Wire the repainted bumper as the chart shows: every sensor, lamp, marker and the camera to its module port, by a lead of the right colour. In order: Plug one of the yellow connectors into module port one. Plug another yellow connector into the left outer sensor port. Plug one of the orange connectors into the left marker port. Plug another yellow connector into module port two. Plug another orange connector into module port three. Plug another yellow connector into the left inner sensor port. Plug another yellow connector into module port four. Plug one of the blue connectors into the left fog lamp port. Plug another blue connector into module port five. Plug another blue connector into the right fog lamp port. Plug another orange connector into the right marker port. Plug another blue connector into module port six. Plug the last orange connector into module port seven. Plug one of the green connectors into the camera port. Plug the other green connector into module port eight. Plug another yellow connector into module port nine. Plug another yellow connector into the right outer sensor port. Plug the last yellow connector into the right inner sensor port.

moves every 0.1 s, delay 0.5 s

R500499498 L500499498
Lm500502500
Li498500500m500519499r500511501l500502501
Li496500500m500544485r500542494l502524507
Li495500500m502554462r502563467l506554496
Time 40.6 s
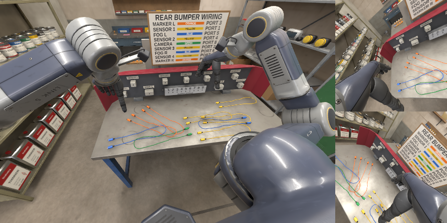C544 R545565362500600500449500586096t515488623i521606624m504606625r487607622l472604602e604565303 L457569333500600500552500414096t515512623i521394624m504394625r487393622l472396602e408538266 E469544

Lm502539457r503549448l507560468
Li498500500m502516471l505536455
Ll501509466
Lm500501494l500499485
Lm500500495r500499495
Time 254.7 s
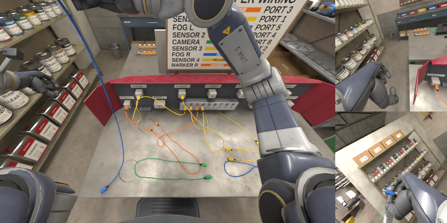C552 R457499302417504445446476580002t519534605i519557607m506545563r490543556l478542551e572557313 L390584338533593519551500414015t518474606i517431607m506456574r490459566l478460559e379583242 E500552

R502478497499499503500t501512494i503487492m500500499r500501499
R501484497499500502500t500507497i502491495m500501499
R501490499499500501500
R501495499
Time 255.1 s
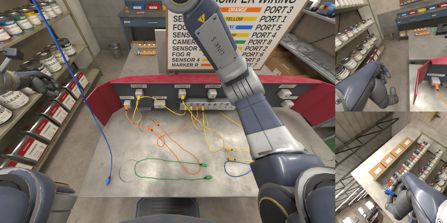C552 R452481302422481440447469579002t519534606i519557607m506545563r490543556l478542551e559559315 L390584338533593519551500414015t518474606i517431607m506456574r490459566l478460559e379583242 E500552

Rm500499501
hold
hold
hold
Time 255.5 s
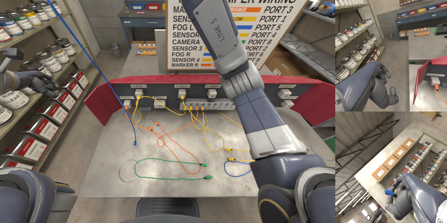C552 R452473302424477440447468579003t519534606i519558607m506546562r490543555l478542550e555554315 L390584338533593519551500414015t518474606i517431607m506456574r490459566l478460559e379583243 E500552

R502499498
R502499497
hold
R502500498
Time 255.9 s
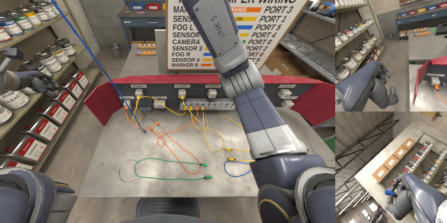C552 R452472302424476439447468579003t518534606i519558607m506545562r490543555l478542550e554553315 L390584338533593519551500414015t518474606i517431607m506456574r490459566l478460559e379583243 E500552

hold
hold
hold
hold
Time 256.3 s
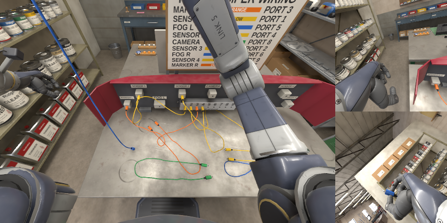C552 R452472302424476439447468579003t518534606i519558607m506545562r490543555l478542550e555553315 L390584338533593519551500414015t518474606i517431607m506456574r490459566l478460559e379583243 E500552

hold
hold
hold
hold
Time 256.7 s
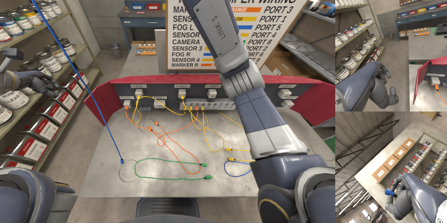C552 R452472302424476439447468579003t518534606i519558607m506545562r490543555l478542550e555553315 L390584338533593519551500414015t518474606i517431607m506456574r490459566l478460559e379583243 E500552

hold
hold
hold
hold
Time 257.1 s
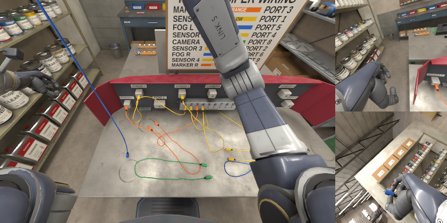C552 R452472302424476439447468579003t518534606i519558607m506545562r490543555l478542550e555553315 L390584338533593519551500414015t518474606i517431607m506456574r490459566l478460559e379583243 E500552

hold
hold
hold
hold
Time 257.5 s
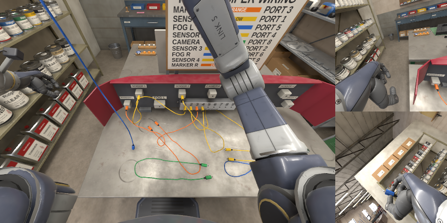C552 R452472302424476439447468579003t518534606i519558607m506545562r490543555l478542550e555553315 L390584338533593519551500414015t518474606i517431607m506456574r490459566l478460559e379583243 E500552

hold
hold
hold
hold
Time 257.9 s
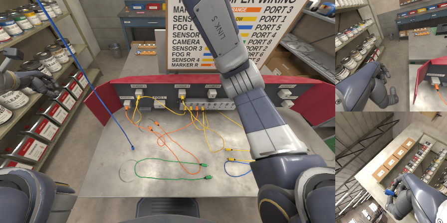C552 R452472302424476439447468579003t518534606i519558607m506545562r490543555l478542550e555553315 L390584338533593519551500414015t518474606i517431607m506456574r490459566l478460559e379583243 E500552

hold
hold
Rt501508496i501491496r500500501
hold
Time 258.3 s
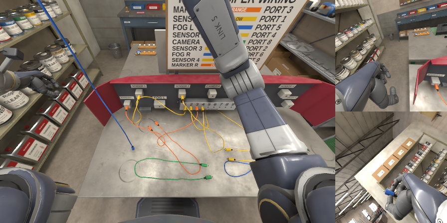C552 R452472302424476439447468579003t518534606i519558607m506545562r490543555l478542550e555553315 L390584338533593519551500414015t518474606i517431607m506456574r490459566l478460559e379583243 E500552

R503492499
R508475502500502500500
R512461504500503500500
R513457504500503500500
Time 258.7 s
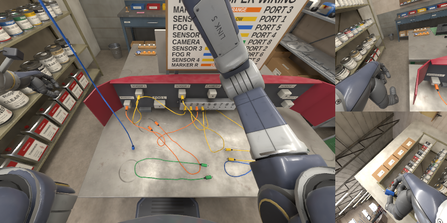C552 R452472302424476439447468579003t518534606i519558608m506545562r490543555l478542550e555553315 L390584338533593519551500414015t518474606i517431607m506456574r490459566l478460559e379583243 E500552

R513464504500504501500
R512480504500504501500
R512494505500504500500
R513499506500503500500
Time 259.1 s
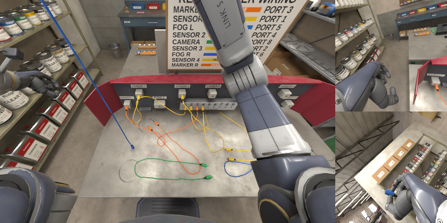C552 R454465303423476441449468580003t518534606i518558608m506545562r490543556l478542550e555550315 L390584338533593519551500414015t518474606i517431607m506456574r490459566l478460559e379583242 E500552

R513500505500503501500
R512500505500503501500
R512500505500503500500
R512501505500503500500e507503500
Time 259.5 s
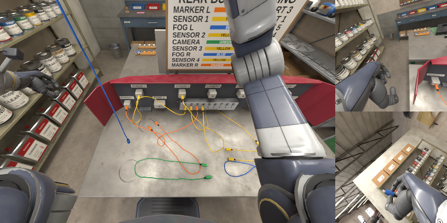C552 R458453306420476445453468582003t518534606i518558608m506545562r490543556l478542550e555539313 L390584338533593519551500414015t518474606i517431607m506456574r490459566l478460559e379583243 E500552

R512507504500503500500e509509501
R512521505500503500500
R512532505500504500500
R512537505500504500500
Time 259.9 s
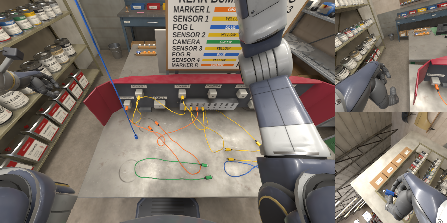C552 R463453309418476449457468584003t518534606i518558608m506545562r490543556l478542550e560539312 L390584338533593519551500414015t518474606i517431607m506456574r490459566l478460559e379583243 E500552

R511533501t501509495i502490494
R505521492500499499500t501511494i502488493
R500513479501496498500
R497515464501494497500t501509495i502490494r500500499
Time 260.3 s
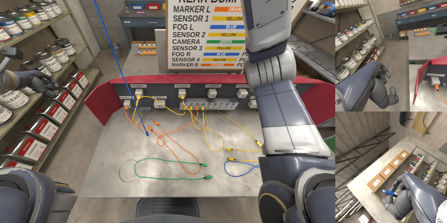C552 R468459312415476453461469587003t518534606i518558608m506545562r490543556l478542550e566543313 L390583338533593519551500414015t518474606i517431607m506456574r490459566l478460559e379583243 E500552

R499521456500493496500t501508496i502491495
R506527456501495493500e513508497
R517531462501498490500t501510495i502490494e523505492
R530534474501503485500t501512494i502488493e538502485
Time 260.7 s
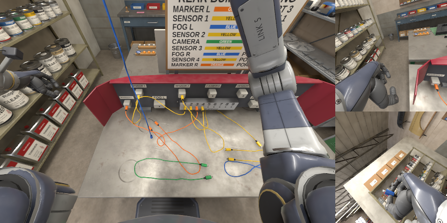C552 R470471311414476454462469587003t518534606i518557608m506545562r490543556l478542550e573552312 L390583338532593519550500414015t518474606i517431607m506456574r490459566l478460559e379583242 E500552

R541537485502508481500t501514492i503486491
R547539491503511479500t502516491i504484490
R548540493503512478500t502518489i504483488
R548539494503512478500t502519489i504482488
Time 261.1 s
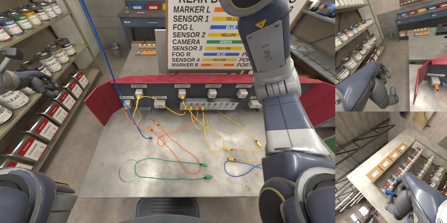C552 R471482294416484448453472584003t519534606i519558608m506545562r490543555l478542550e578554312 L390583338533593519551500414015t518474606i517431607m506456574r490459566l478460559e379583243 E500552

R540533496502510481500
R522518497501505489500
hold
R500499500t502518490i504483489
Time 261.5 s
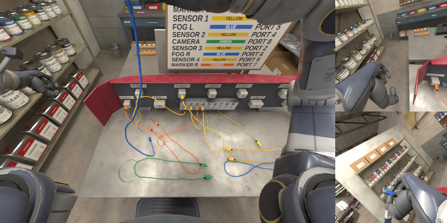C552 R488500289409509460459483589002t519534606i518557607m506545562r490543555l478542550e597555302 L390583338533593519550500414015t518474606i517431607m506456574r490459566l478460559e379583243 E500552

Rt501513493i503487492
Rt501509496i502491495m500501499
Rt501508496i502492496e497503504
Re490505510
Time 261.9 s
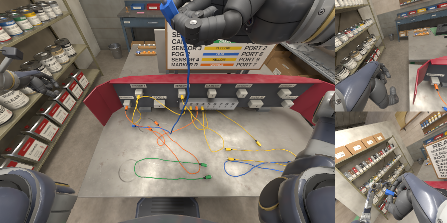C552 R502512288409529471467489594002t519534606i519557607m506545562r490543555l478542550e610556290 L390583338532593519551500414015t518474606i517431607m506456574r490459566l478460559e378583243 E500552

Rt500508496i501491495m500500501e487508514
R502502499500501499500e487507512
R515517502500507493500e501507498
R529534506500513485500e520506480
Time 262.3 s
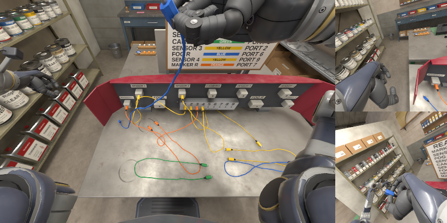C552 R501512288409530471466489593003t519534606i519558608m506545562r490543555l478542550e611556290 L390583338533593519551500414015t518474606i517431607m506456574r490459566l478460559e379583243 E500552

R534544512499517482500t501509495i502490494e526506472
R530547517498519483500t501511494i502488493
R525550522497520483500t502513493i503486492
R522550525497520483500t502515492i504485491
